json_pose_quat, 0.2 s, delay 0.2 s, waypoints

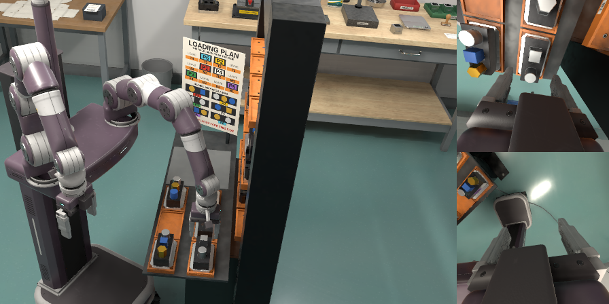R 274 -292 359, 0 1 -100, -1 -100 -1, 94. L 500 48 133, -1 1 -100, 91 42 -1, 74. Base. Camera 1048 -1012 1399, -33 72 -60, 88 46 7
{"right": {"position": [0.274, -0.292, 0.359], "rotation": [0.004, -1.000, 0.004, -0.001], "gripper": 0.094}, "left": {"position": [0.500, 0.048, 0.133], "rotation": [0.008, -0.538, -0.843, -0.001], "gripper": 0.074}, "base": [0.000, 0.000, 0.000]}

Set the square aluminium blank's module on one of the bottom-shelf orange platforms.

{"right": {"position": [0.274, -0.291, 0.360], "rotation": [0.000, -1.000, 0.000, 0.001]}, "left": {"position": [0.501, 0.044, 0.088], "rotation": [0.000, -0.538, -0.843, -0.001]}, "base": [0.000, -0.001, 0.000]}
